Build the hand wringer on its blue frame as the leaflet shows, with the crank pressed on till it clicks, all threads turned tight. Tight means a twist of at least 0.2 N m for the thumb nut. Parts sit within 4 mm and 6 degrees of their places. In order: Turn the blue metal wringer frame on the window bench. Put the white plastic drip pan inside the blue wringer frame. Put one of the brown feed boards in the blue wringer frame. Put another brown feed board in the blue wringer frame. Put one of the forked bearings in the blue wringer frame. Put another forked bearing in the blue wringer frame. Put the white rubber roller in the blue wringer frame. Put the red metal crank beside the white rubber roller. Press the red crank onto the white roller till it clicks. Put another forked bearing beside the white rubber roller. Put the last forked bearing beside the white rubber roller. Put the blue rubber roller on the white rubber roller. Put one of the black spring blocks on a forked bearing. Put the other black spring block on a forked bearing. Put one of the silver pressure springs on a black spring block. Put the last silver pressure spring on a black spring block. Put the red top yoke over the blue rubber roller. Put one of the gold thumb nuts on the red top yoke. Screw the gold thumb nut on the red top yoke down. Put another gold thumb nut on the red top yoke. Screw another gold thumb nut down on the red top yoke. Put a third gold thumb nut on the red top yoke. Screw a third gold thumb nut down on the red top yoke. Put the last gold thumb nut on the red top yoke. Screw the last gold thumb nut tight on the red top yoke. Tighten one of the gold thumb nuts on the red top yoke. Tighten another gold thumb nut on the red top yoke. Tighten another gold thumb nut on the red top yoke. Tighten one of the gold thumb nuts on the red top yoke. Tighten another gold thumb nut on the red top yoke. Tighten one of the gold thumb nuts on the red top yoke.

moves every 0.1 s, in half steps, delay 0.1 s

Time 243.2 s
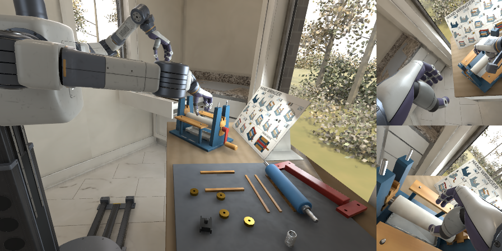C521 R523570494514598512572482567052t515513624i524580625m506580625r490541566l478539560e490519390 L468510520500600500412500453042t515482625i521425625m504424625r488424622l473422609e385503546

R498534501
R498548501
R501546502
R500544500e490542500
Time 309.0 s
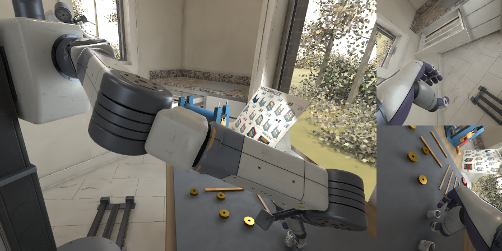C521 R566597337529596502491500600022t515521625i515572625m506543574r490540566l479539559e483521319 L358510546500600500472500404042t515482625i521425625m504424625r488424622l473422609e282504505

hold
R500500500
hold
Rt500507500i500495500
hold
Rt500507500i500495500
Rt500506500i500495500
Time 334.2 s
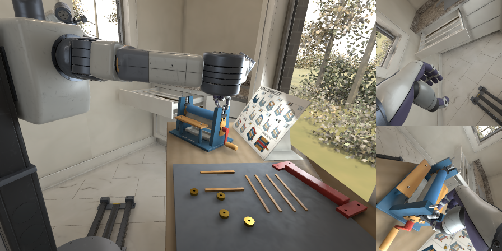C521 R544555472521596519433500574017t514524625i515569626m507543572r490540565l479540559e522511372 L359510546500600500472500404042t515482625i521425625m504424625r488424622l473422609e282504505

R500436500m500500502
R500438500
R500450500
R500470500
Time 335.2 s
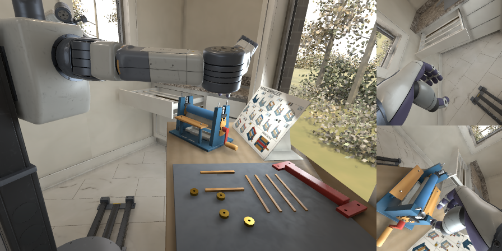C521 R544542471521596519433500574017t515524625i515570626m506543575r490540566l478539559e522509373 L358510546500600500472500404042t515482625i521425625m504424625r488424622l473422609e282504505

Rt500473500i504528500m498524542
Rt501469497i507529497m499554544
Rt501477496i507520496m500557528
Ri505510498m502537508
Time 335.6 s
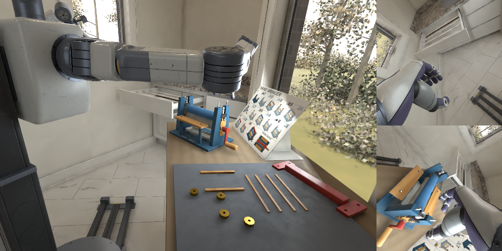C521 R544543471521596519433500574089t515492624i522602625m505590625r490540566l478539559e522509373 L358510546500600500472500404042t515482625i521425625m504424625r488424622l473422609e282504505

Rm502517500
hold
hold
hold
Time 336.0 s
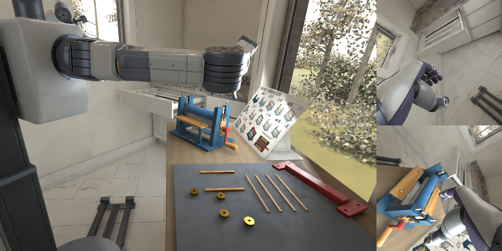C521 R544543471521596519433500574096t515488623i524606624m507607625r490540566l478539559e522509373 L358510546500600500472500404042t515482625i521425625m504424625r488424622l473422609e282504505

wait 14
R505466493500504500500t500516502i500491501m500490500
R514438486498510501500t500518502i500488501m500488500e499484498
R531438469497522503500t500516501i500487500m500488500e496484485
R543470454498532504500t500512500i500488500m500488500e490490469
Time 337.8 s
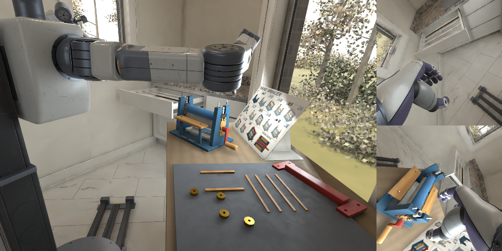C521 R546534469521596517437500578075t516504625i524594625m507595625r490540566l478539559e522507372 L358510546500600500472500404042t515482625i521425625m504424625r488424622l473422609e282503505

R554508443497540505500t499506500i500488500m500488500e488498453
R558530442498542507500t500508500i500488500m500488500
R558544442497544505500t500505500i499500500m500501500
R557548443497544505500t500510499i499500500m500500499r500500498l501501498
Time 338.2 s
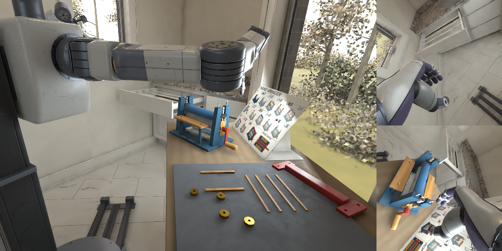C521 R557538458521597510461499592053t515514625i524581625m506583625r490540566l478539559e520507364 L359510546500600500472500404042t515482625i521425625m504424625r488424622l473422609e282503505

R555550444497542505500t500499500i500499500m500499500r500500501l501500500
R555548444499542506500t500501500i500494500m500494500r500500499l501500500
R557550443499542506500t500498500i501496500m500496500r500500501l500500501
R558548442499542506500t500502500i500499500m499500500
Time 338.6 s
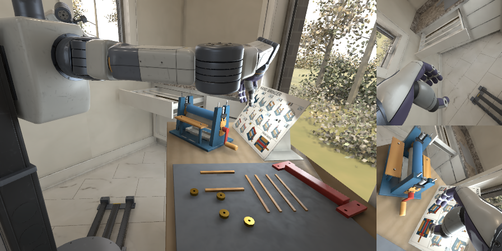C521 R567547447519598503488500599049t515516624i523579625m506580625r490540565l479539559e517507356 L358510546500600500472500404042t515482625i521425625m504424625r488424622l473422609e282503505

R557548443499542506500t500506500i500498500m500498500r500500499l500500499
R555548441499542506500t500499500i500499500r500500501l500500501
R557548443502542506500i501500500l500500501
R558548442502542506500i500501500r500500501l500500501
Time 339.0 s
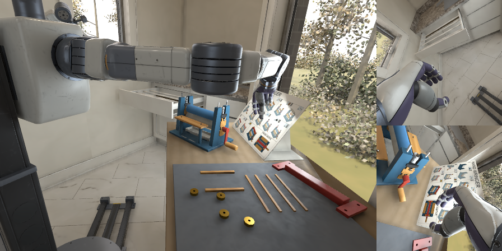C521 R578556436515599498515500599046t515517624i524578625m506579625r490540566l479539560e515507352 L358510546500600500472500404042t515482625i521425625m504424625r488424622l473422609e282503505

R558550442502542506500
R558548442501544504500
R555550441501544504500
R555548441501542504500
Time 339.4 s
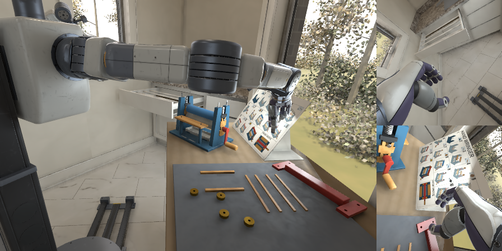C521 R588566425510599496542500591048t515515624i524578625m506578625r490540566l478539560e514507351 L358510546500600500472500404042t515482625i521425625m504424625r488424622l473422609e282503505

R555548441502542506500
R557548443504542505500
R558548442505542503500
R560550441505542503500
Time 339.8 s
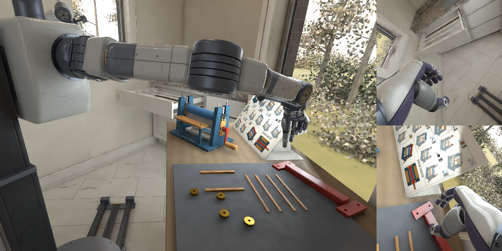C521 R599575413505600496566499575048t515515624i524578625m506578625r490540566l478539560e515508353 L358510546500600500472500404042t515482625i521425625m504424625r488424622l473422609e282503505

R558548442504542505500
R555548441504542505500
R554548443503542503500
R552544447504538502500
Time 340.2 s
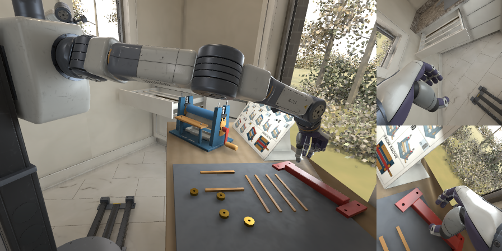C521 R609584402501600498584500555048t515515624i524578625m506578625r490540566l478539560e518511358 L358510546500600500472500404042t515482625i521425625m504424625r488424622l473422609e282503505

R543536457504532502500
R529526469501522502500
R514514483500512500500
hold
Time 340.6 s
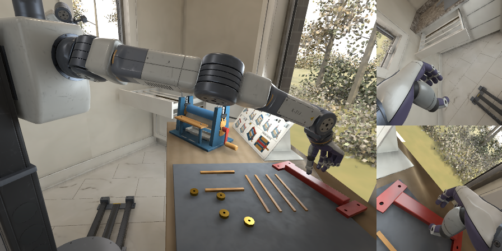C521 R616589396500600500591500540048t515515624i524578625m506578625r490540566l478539560e520515364 L359510546500600500472500404042t515482625i521425625m504424625r488424622l473422609e282503505

hold
hold
hold
R500518500
R500534500498502501500
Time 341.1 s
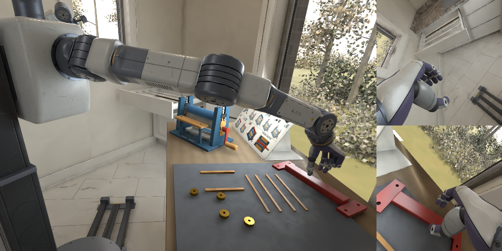C521 R616589396500600500592500540048t515515624i524578625m506578625r490540566l478539560e520515364 L358510546500600500472500404042t515482625i521425625m504424625r488424622l473422609e282503505

R500546500
R500542500
R500540500
R499532498
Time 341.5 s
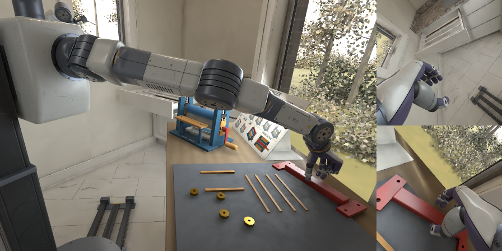C521 R616597396500600499592501539048t515515624i524578625m506578625r490540566l478539560e520520368 L359510546500600500472500404042t515482625i521425625m504424625r488424622l473422609e282503505

R500520500
hold
hold
hold
